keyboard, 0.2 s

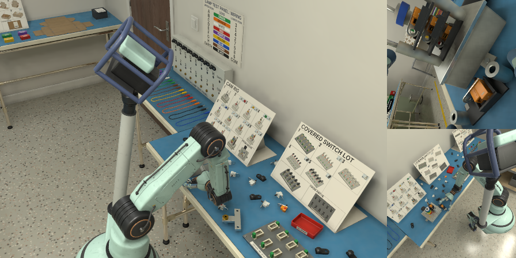R 11 1229 1480, -37 26 89, 9 96 -25, 142, tips 0 -82 147, 71 41 147, -71 41 147. Base. Camera 1284, 0 55 83, 100 1 0

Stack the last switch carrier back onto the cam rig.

> a1 w1 x16 thumb 0 12 0 index -11 -6 0 middle 11 -7 0
